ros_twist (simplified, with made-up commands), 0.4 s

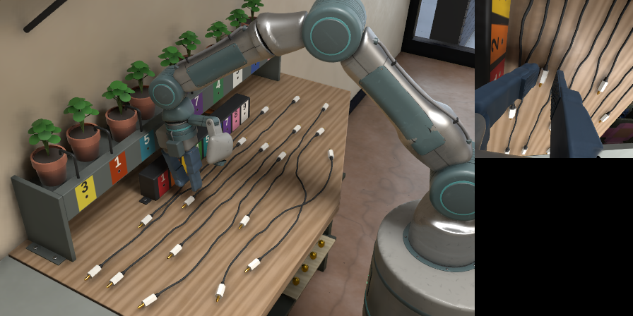R 587 134 54, -20 0 -98, -98 0 20, 24. Base. Camera -8 1009 886, 39 -71 -58, -87 -49 1

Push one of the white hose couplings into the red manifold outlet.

twist: {linear: {x: 0.003, y: 0.003, z: -0.065}, angular: {x: 0.00, y: 0.00, z: -0.06}}
gripper: {position: 0.020}
cmd_vel: {linear: {x: 0.000, y: 0.000}, angular: {z: 0.000}}
